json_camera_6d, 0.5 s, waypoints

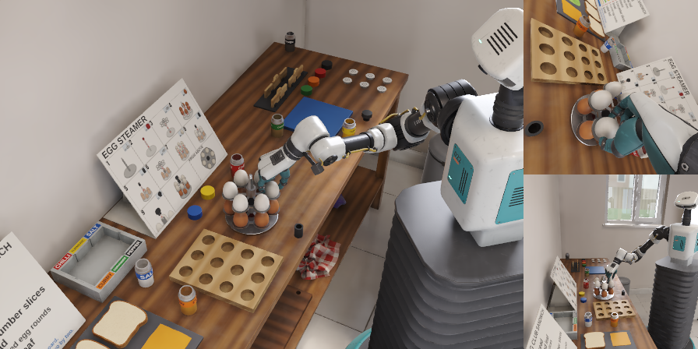R 28 38 1676, -6 59 80, -95 22 -23, 23, tips 15 20 124, 15 72 126, 7 45 63, -10 43 56, -22 41 51. Base. Camera 1268, -1 -74 -67
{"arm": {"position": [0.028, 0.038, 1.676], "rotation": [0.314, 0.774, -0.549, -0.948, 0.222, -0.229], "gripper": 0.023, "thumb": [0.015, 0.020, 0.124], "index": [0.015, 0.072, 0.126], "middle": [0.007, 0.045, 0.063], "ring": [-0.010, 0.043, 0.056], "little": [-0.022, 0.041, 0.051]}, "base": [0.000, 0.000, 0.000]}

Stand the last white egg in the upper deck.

{"arm": {"position": [0.027, 0.039, 1.677], "rotation": [0.314, 0.774, -0.550, -0.948, 0.222, -0.229], "gripper": 0.033, "thumb": [0.015, 0.013, 0.125], "index": [0.015, 0.080, 0.126], "middle": [0.007, 0.043, 0.071], "ring": [-0.010, 0.041, 0.061], "little": [-0.022, 0.040, 0.056]}, "base": [0.000, 0.000, 0.000]}
